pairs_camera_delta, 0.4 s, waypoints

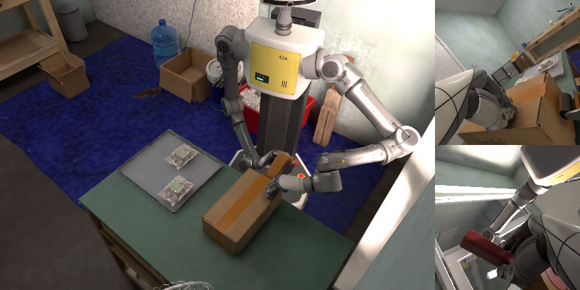R 340 94 1612, 75 45 -49, 24 -87 -43, 16, tips 15 31 134, 25 62 136, 6 64 135, -11 66 129. L 211 185 1341, -46 54 70, 87 42 24, 0, tips 20 -54 130, 25 -59 137, 6 -50 132, -11 -55 131. Base. Camera 2003, -3 -68 -73

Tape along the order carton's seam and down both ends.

R: position x=+9 y=-63 z=-49 rotation rx=+9.8 ry=+5.5 rz=-4.9 grip=-15 thumb thumb_x=+5 thumb_y=+39 thumb_z=-17 index index_x=-3 index_y=-18 index_z=-7 middle middle_x=-1 middle_y=-15 middle_z=-8 ring ring_x=+0 ring_y=-2 ring_z=+2 | L: position x=+2 y=+3 z=+4 rotation rx=+0.1 ry=+0.2 rz=-0.3 thumb thumb_x=-2 thumb_y=+11 thumb_z=+2 index index_x=+0 index_y=+4 index_z=-1 middle middle_x=+0 middle_y=-4 middle_z=+3 ring ring_x=+0 ring_y=+0 ring_z=+0 | base forward=+0 left=+0 turn_left=+0.0
